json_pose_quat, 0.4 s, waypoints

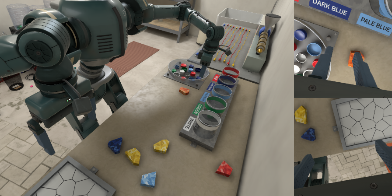R 305 -373 256, 0 0 -100, 1 -100 0, 110. L 426 323 114, 0 0 -100, 12 -99 0, 37. Base. Camera 571 -520 585, -37 68 -64, 85 53 7
{"right": {"position": [0.305, -0.373, 0.256], "rotation": [0.000, -1.000, -0.004, 0.000], "gripper": 0.110}, "left": {"position": [0.426, 0.323, 0.114], "rotation": [0.002, 0.998, 0.060, -0.002], "gripper": 0.037}, "base": [0.000, 0.000, 0.000]}

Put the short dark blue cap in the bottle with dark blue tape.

{"left": {"position": [0.395, 0.431, 0.056], "rotation": [0.000, 0.997, 0.080, -0.004]}}
